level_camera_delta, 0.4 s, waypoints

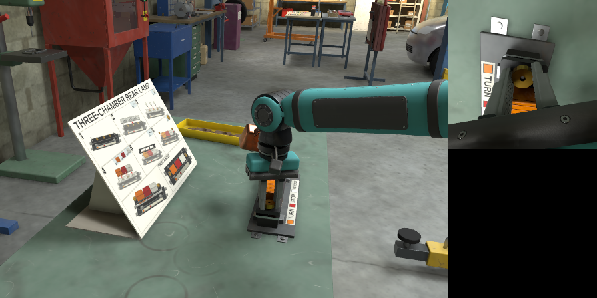R 118 476 810, 0 100 0, -99 0 -17, 23. Camera 546, 1 39 92, 100 -3 0

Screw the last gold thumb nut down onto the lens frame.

R499499501500521500493
